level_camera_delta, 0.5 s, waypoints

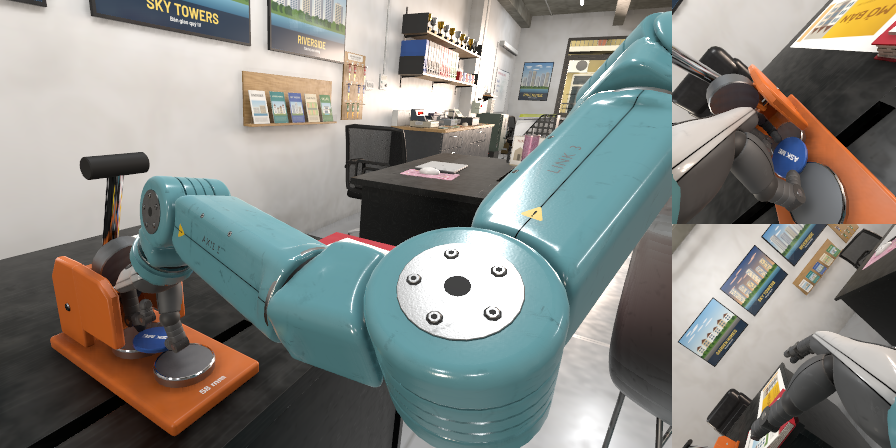R 500 108 836, -94 -8 -34, -34 4 94, 96, tips 15 -12 123, 21 106 124, 4 106 125. L -219 302 433, 0 100 0, 84 0 -54, 33, tips 16 -15 109, 16 -79 109, 6 -45 63. Camera 347, 1 30 95, 100 -4 0

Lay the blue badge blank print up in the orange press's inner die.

R500500500 L497507502500500500485t501488497i501511497m500500500
